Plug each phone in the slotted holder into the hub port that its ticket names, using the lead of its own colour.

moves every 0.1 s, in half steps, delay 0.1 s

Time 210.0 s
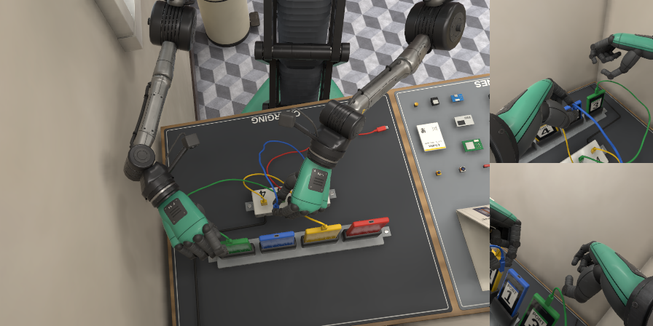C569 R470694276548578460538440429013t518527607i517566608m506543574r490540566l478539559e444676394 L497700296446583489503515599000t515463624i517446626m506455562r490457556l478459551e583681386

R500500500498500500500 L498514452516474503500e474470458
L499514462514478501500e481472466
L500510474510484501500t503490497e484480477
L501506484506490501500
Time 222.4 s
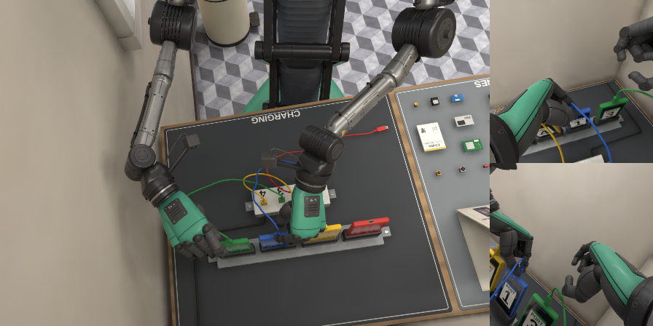C569 R470694276547578458538439430013t518527607i517566608m506543574r490540566l478539559e445676394 L497709284453587486479504598000t518462624i517446626m506455563r490457556l478459551e573675378

L502510500502506498500
hold
hold
hold
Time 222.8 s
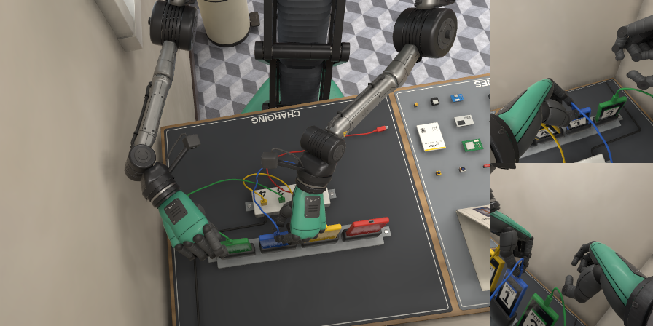C569 R470694276547578458538439430013t518527607i517566608m506543574r490540566l478539559e445676394 L497709284453587488482504598000t518462624i517446626m506455563r490457556l478459551e574675377

L500508502
L500506502
L500502502
L500498500
L500496500
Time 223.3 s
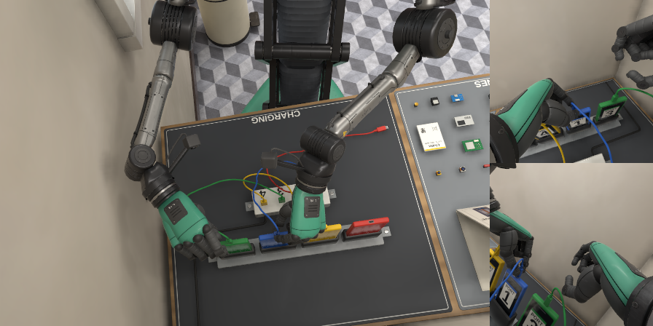C569 R470694276547578458538439430013t518527607i517566608m506543574r490540566l478539559e445676394 L497709284453588488482504598000t518462624i517446626m506455563r490457556l478459551e574675377

L500494500
hold
hold
hold
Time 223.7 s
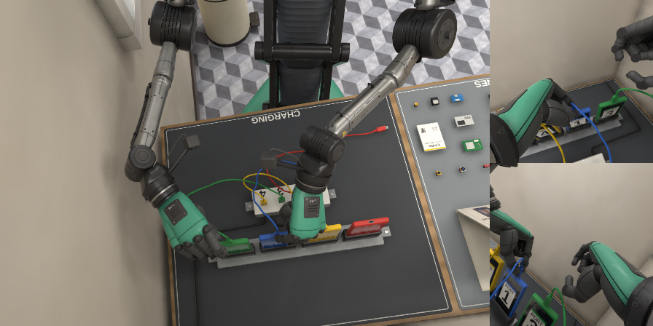C569 R470694276547578458538439430013t518527607i517566608m506543574r490540566l478539559e444676394 L497708284454588488482504598000t517462624i517446626m506455563r490457556l478459551e574674377

hold
hold
hold
L500496500
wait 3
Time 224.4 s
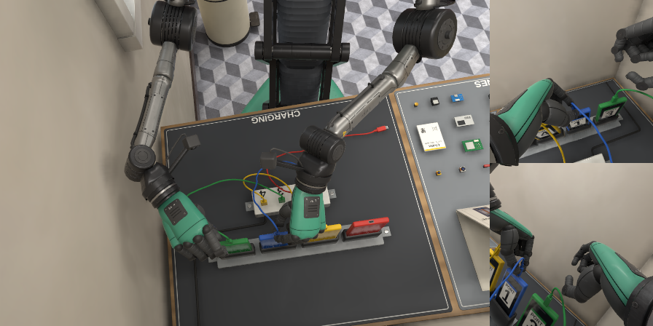C569 R470694276547578458538439430013t518527607i517566608m506543574r490540566l478539559e444676394 L497708284454588488482504598000t517462624i517446626m506455563r490457556l478459551e573674377

L500504502
L500508504498502498500
L500512504498510496500
L500516502498516496500
L502520502500514496500
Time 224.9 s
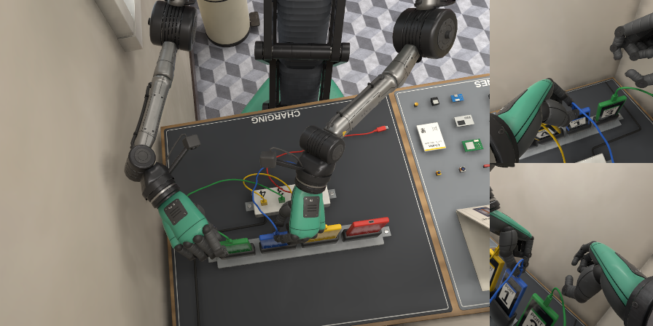C569 R470694276547578458538439430013t518527607i517566608m506543574r490540566l478539559e444676394 L497709284454588488484505599000t518462624i517446626m506455563r490457556l478459551e574675377

L502524502502508496500
L502522502502496498500
L502520502502488498500
L502520504502488498500
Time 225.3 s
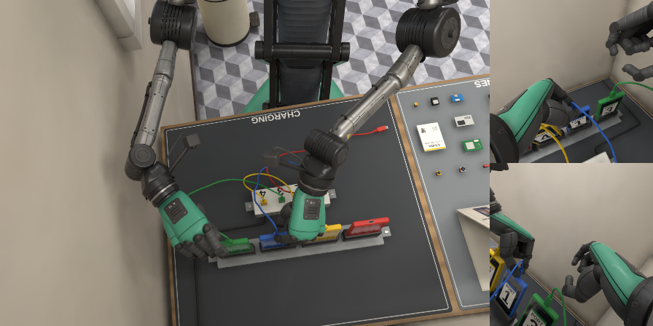C569 R470693276547577458538439430013t518527607i517566608m506543574r490540566l478539559e445676394 L497710284455588489490507599000t518462624i517446626m506455563r490457556l478459551e575674377

L502520504
L502520504504502498500
L502520502504508498500e508496495
Le508496495
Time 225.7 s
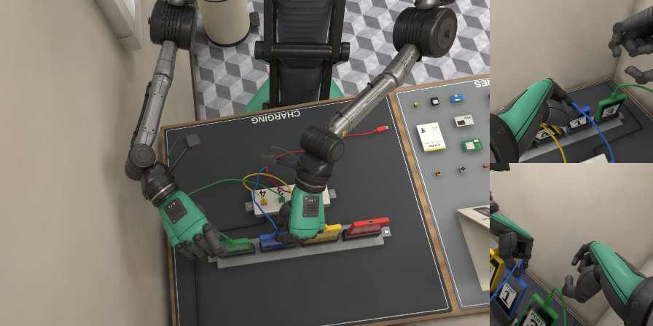C569 R470693276547577458538439430013t518527607i517566608m506543574r490540566l478539559e445676394 L497709284455588487486507599000t518462624i517446626m506455563r490457556l478459551e574675377

hold
hold
L500516500
L500512500t501475489m500500499
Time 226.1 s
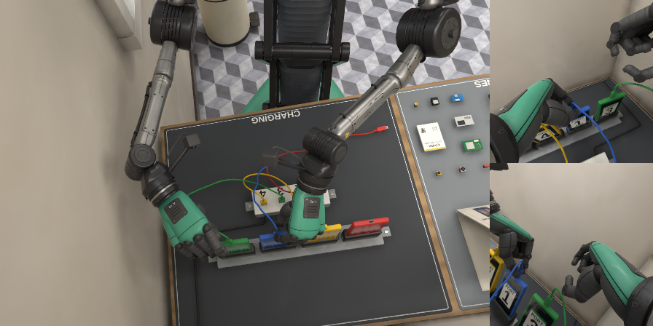C569 R470693276547577458538439430013t518527607i517566608m506543574r490540566l478539559e445676394 L497709284455588489488507599000t518462624i517446626m506455563r490457556l478459551e575674376

L500506500
L500500500
L500496500
L498494500
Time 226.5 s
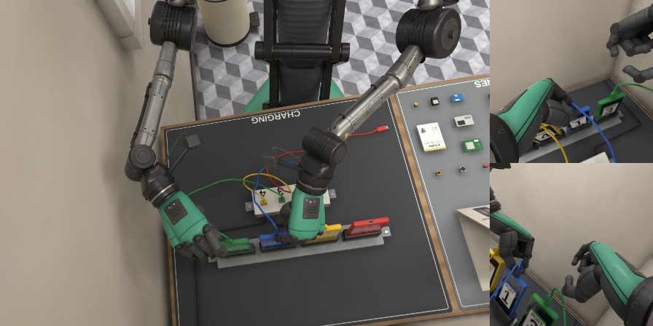C569 R470694276547578458538439430013t518527607i517566608m506543574r490540566l478539559e444676394 L497709284455589490488506599000t517462624i517446626m506455562r490457556l478459551e575674376

L498494500
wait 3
Lt501487495i502514494
Lt501500500i500501500
Lt500501500i500499500
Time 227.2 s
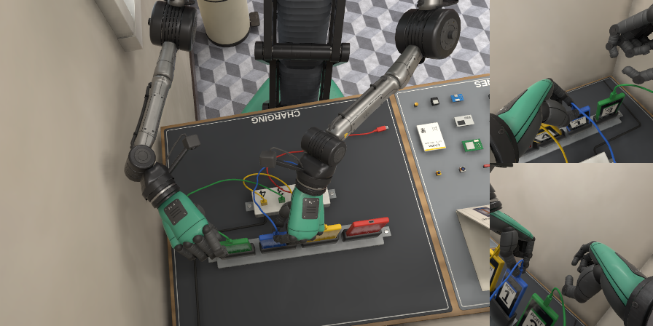C569 R470694276547578458538439430013t518527607i517566608m506543574r490540566l478539559e444676394 L497709284456589490488506599000t517463624i517446626m506455562r490457556l478459551e575673376

Lt500501500i500498500
Lt500501499
Lt500502500i500498500
L502500500t500508500i499491499m500501504r500502503l500500502
